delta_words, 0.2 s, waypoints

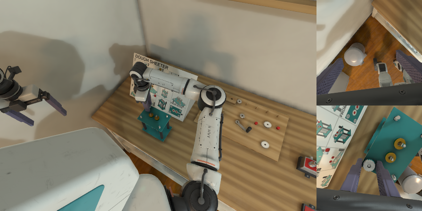R -125 715 465, 0 100 0, -20 0 -98, 34. L -524 542 322, 0 100 0, 95 0 30, 128. Base. Camera 890, -8 84 54, 100 10 0

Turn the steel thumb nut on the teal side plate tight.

R right 1 up 1 away 1 ccw 10 open 6 L right 0 B500500500
